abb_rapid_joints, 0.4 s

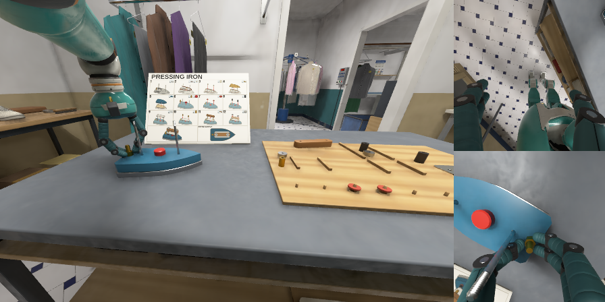R joints 105 -11 105 58 93 86 79, 611 -205 55, 0 -4 -100, 26 96 -4, 12, tips 0 -16 146, 12 14 146, -12 13 146. L joints 102 64 -44 119 -62 112 -4, 338 155 308, 0 0 -100, 0 -100 0, 126, tips 0 75 145, 12 -74 147, -12 -74 147. Torso joints 467. Base. Head -52 23. Camera 165 -73 212, 57 -72 -39, -78 -62 0
T_ROB_R: MoveAbsJ [105.0,-11.4,105.3,57.8,93.4,86.1,79.2], vmax, fine, tool0;
T_ROB_R: g_MoveTo 11.6;
T_ROB_R: Set_thumb [0.0,-15.6,146.1];
T_ROB_R: Set_index [11.5,13.5,146.2];
T_ROB_R: Set_middle [-11.5,12.6,146.2];
T_ROB_L: MoveAbsJ [101.6,63.6,-44.4,119.2,-62.4,111.5,-3.7], vmax, fine, tool0;
T_ROB_L: g_MoveTo 126.1;
T_ROB_L: Set_thumb [0.0,75.1,145.4];
T_ROB_L: Set_index [11.5,-74.0,146.6];
T_ROB_L: Set_middle [-11.5,-74.0,146.6];
Set_torso [466.6];
Set_base [0.0,0.0,0.0];
Set_head [-51.6,23.0];

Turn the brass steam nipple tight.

T_ROB_R: MoveAbsJ [105.3,-11.3,106.2,57.6,92.8,85.4,31.3], vmax, fine, tool0;
T_ROB_R: g_MoveTo 17.3;
T_ROB_R: Set_thumb [0.0,-18.5,145.1];
T_ROB_R: Set_index [11.5,17.6,146.2];
T_ROB_R: Set_middle [-11.5,16.7,146.2];
T_ROB_L: MoveAbsJ [101.4,63.6,-44.4,119.2,-62.4,111.5,-3.7], vmax, fine, tool0;
Set_base [0.0,0.1,0.0];
Set_head [-51.5,22.9];
